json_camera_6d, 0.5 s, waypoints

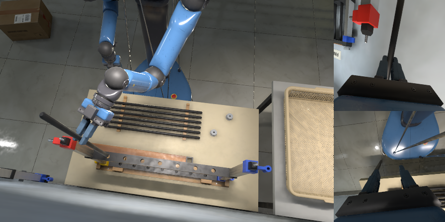R -311 -260 1449, 2 27 96, 100 4 -4, 54. L -273 89 757, -51 86 0, 84 50 -19, 15. Base. Camera 2010, -2 -33 -94
{"right": {"position": [-0.311, -0.260, 1.449], "rotation": [0.052, -0.962, 0.269, 0.998, 0.043, -0.038], "gripper": 0.054}, "left": {"position": [-0.273, 0.089, 0.757], "rotation": [0.163, 0.098, 0.982, 0.843, 0.503, -0.190], "gripper": 0.015}, "base": [0.000, 0.000, 0.000]}

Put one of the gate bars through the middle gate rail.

{"right": {"position": [-0.311, -0.261, 1.449], "rotation": [0.052, -0.962, 0.270, 0.998, 0.043, -0.038], "gripper": 0.054}, "left": {"position": [-0.271, 0.151, 0.935], "rotation": [0.162, 0.099, 0.982, 0.844, 0.501, -0.190], "gripper": 0.000}, "base": [0.000, 0.000, 0.000]}
